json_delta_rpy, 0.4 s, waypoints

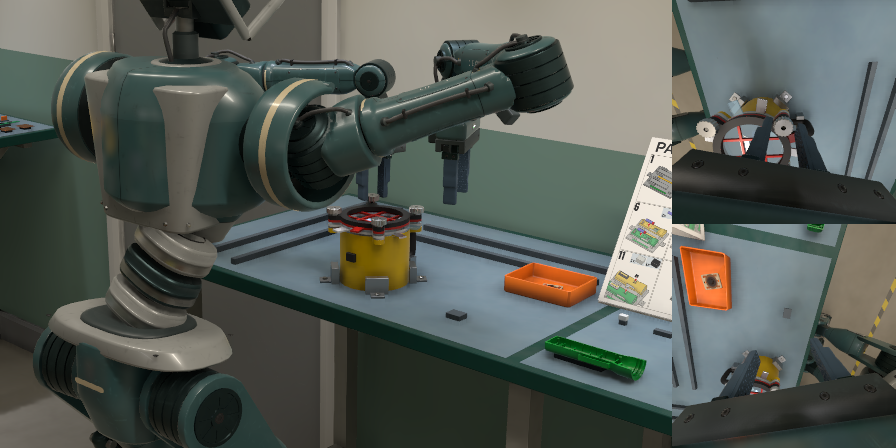R 370 -252 211, 0 1 -100, -94 -35 0, 70. L 479 0 145, 1 1 -100, 95 -30 0, 32. Base. Camera -1089 -1207 659, 74 61 -28, 64 -77 1

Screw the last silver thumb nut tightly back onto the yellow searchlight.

{"right": {"position": {"x": 0.0, "y": 0.1, "z": 0.2}}, "left": {"position": {"x": -0.1, "y": 0.3, "z": -0.2}, "rotation": {"roll": -0.4, "pitch": -0.4, "yaw": 56.9}}, "base": {"forward": 0.1, "left": -0.1, "turn_left": 0.0}}
